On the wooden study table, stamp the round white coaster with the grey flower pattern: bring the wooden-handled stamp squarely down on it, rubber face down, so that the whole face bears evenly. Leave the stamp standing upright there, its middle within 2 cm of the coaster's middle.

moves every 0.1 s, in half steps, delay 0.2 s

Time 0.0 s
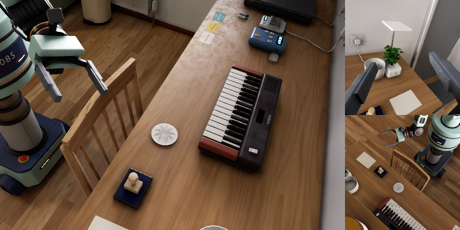C551 R468597329557514419427463442080e388506388

hold
R506512498502500501500
R516532497510500505500
R527558494519500509500
R537584493530500516500
R539598492537500520500
R540600494542500521500
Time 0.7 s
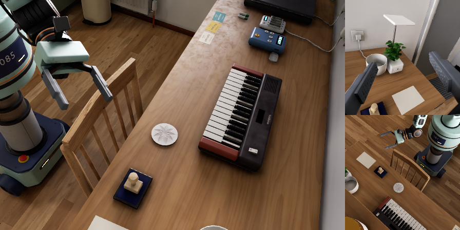C551 R470601329557518420428464441080e389508386

R537596497544498522500
R533592498546498521500
R531590499547500523500
R527588500547500523500
R528586502547500523500
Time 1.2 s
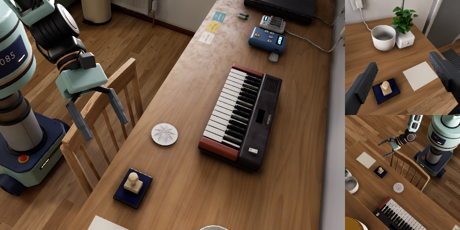C551 R478620327552547429433472432080e394514381

R524586503546500521500
R522576504541498519500
R518562505532498515500
R514548504524498511500e559522534
R513540502519500509500e543524518
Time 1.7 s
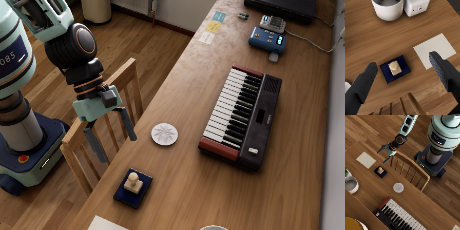C551 R483638327542574448436484425080e402520381

R513540500519500509500e520532483
R515556500524500511500e486554427
R513576500532500515500e464584381
R511582503532500515500e460596378
R509574503529500512500e470590403
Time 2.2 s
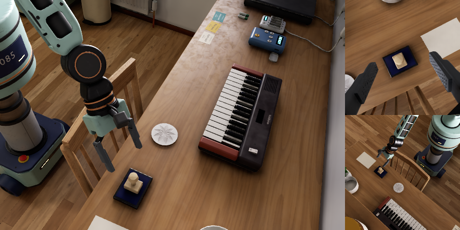C551 R486649327536586463437492423080e409526381

R506550505519498509500
R502528501
R501510502
R497500503
R498500501
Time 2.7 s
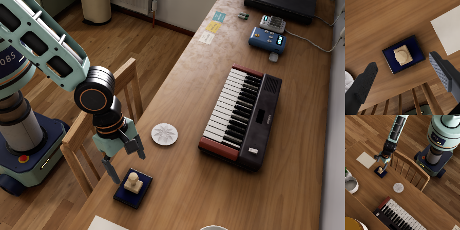C551 R488661327529593477438500422080e404541364

hold
R497500497
R497498497500502500474
R501508496
R511524496500500500500
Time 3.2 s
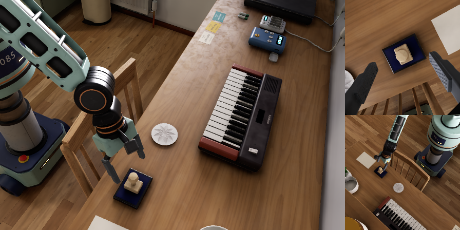C551 R488662327529593477438500422080e404542363

R520550498
R521570494
R519578492
R514572491
R509556495
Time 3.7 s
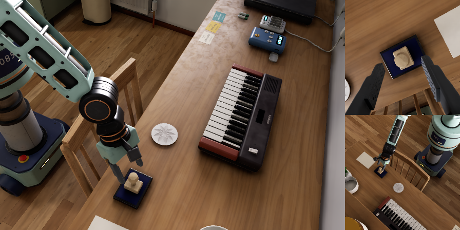C551 R490669326529593477438500422054e407547362

R505542496
R503528497
hold
hold
R500500500499500498460
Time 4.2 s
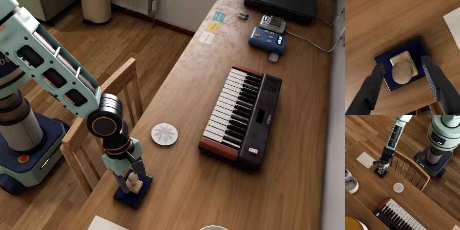C551 R492680325529593477438500422054e411557361

R500498500499500498460
R498498501500500500460
R500498500500500500460
R500500500500500500469
R500500500
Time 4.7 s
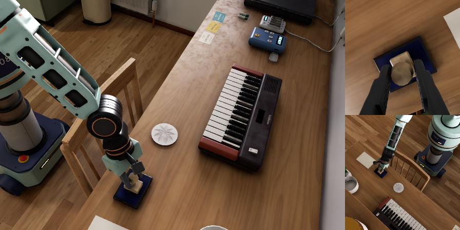C551 R492680325529593477438500422027e411557361

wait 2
R502482506
R504462513
R516440537500496500500
R526432563500490500500
R541438592500484500500
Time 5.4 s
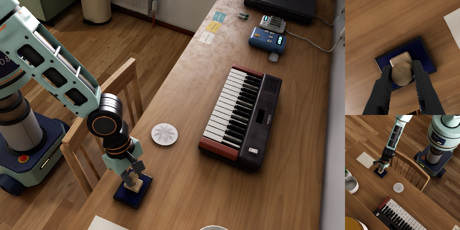C551 R492678326530593477438500422026e411555362

R549450613500478500500
R553466626500474500500
R558482633501472502500
R558498635500472500500
R558512633500472500500
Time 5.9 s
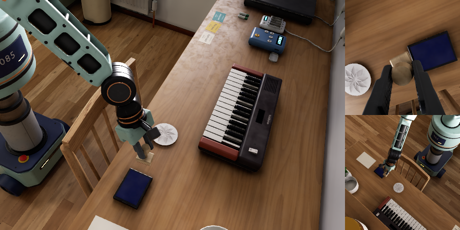C551 R500667343532593480447500415026e414546369

R552528622500478500500
R545542605500482500500
R532546576
R517546549
R505530524
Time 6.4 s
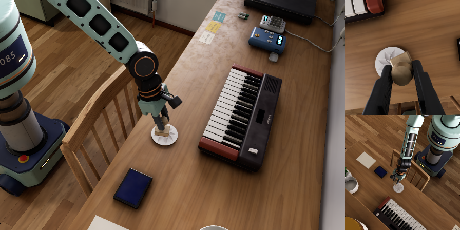C551 R512670368535593486462500408026e424547378

R499516511
R500506506e508500512
R501500504e504500507
R503498503
hold
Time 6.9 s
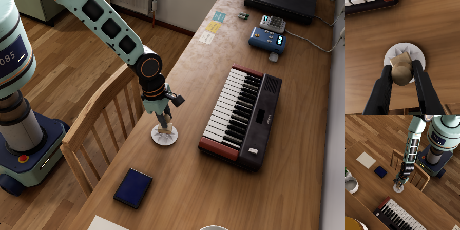C551 R513676374535593486464500407026e428551382

hold
R499512496
R497524497
R496530495498500501500
R499530498
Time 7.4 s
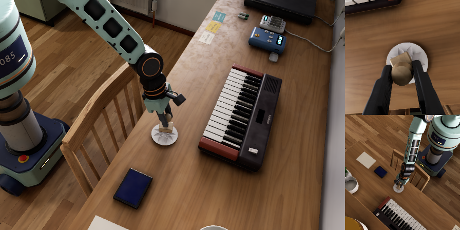C551 R514676375535593487464500407026e429551383

R499522498
R499520498
R500516500
R501514502
R501514502
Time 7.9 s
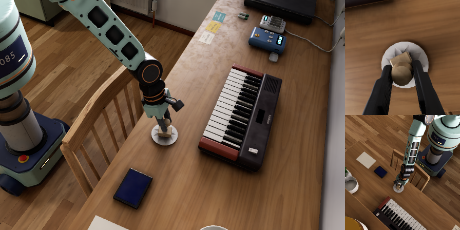C551 R514682374535593486464499407026e431555384

R501514502500500500500
hold
hold
hold
R499508502
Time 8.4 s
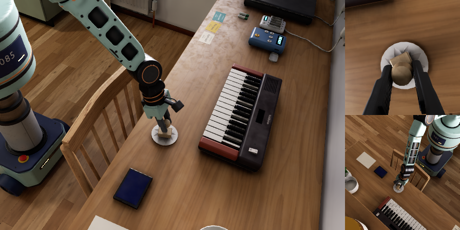C551 R514682374535592485464499407026e431555384

R500504500500500500530
R500502500
hold
hold
hold
